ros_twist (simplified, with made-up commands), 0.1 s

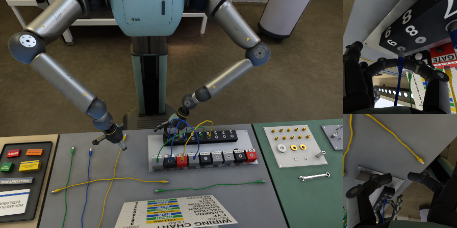R 502 -166 119, -8 15 -99, -87 -50 -1, 28, tips 0 -23 129, 23 102 129, 0 22 131, -23 101 131. L 468 74 67, 36 -43 -83, 75 67 -2, 7, tips 0 15 129, 23 -78 145, 0 -10 131, -23 -78 145. Base. Camera 979 -16 1049, -55 10 -83, 10 99 5

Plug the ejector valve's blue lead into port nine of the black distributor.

right_twist: {linear: {x: 0.000, y: 0.000, z: 0.000}, angular: {x: 0.00, y: 0.00, z: 0.00}}
right_gripper: {position: 0.028}
right_thumb: {thumb_x: 0.000, thumb_y: 0.000, thumb_z: 0.000}
right_index: {index_x: 0.000, index_y: 0.000, index_z: 0.000}
right_middle: {middle_x: 0.000, middle_y: 0.000, middle_z: 0.000}
right_ring: {ring_x: 0.000, ring_y: 0.000, ring_z: 0.000}
left_twist: {linear: {x: -0.008, y: 0.007, z: -0.031}, angular: {x: 0.00, y: 0.00, z: 0.00}}
left_gripper: {position: 0.000}
left_thumb: {thumb_x: 0.000, thumb_y: 0.000, thumb_z: 0.000}
left_index: {index_x: 0.000, index_y: 0.000, index_z: 0.000}
left_middle: {middle_x: 0.000, middle_y: 0.000, middle_z: 0.000}
left_ring: {ring_x: 0.000, ring_y: 0.000, ring_z: 0.000}
cmd_vel: {linear: {x: 0.000, y: 0.000}, angular: {z: 0.00}}
